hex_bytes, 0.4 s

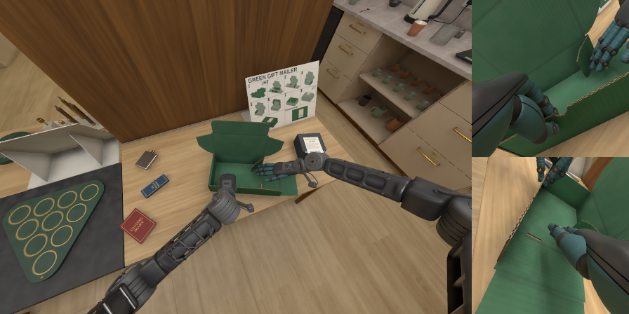R 201 713 289, 1 100 -1, -97 1 25, 30, tips 55 104 74, 27 144 97, 4 153 102, -18 144 97. L -20 662 228, 0 99 11, 1 11 -99, 0, tips 15 -37 123, 25 -48 125, 6 -50 125, -10 -43 55. Base. Head 0 60. Camera 1504, 0 87 50, 100 0 0

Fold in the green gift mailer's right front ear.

7B939E805800800800B118008008008008008008008008007FB8067FE80080181C800800800FEA800800800800800800800800800800800800800800800800800
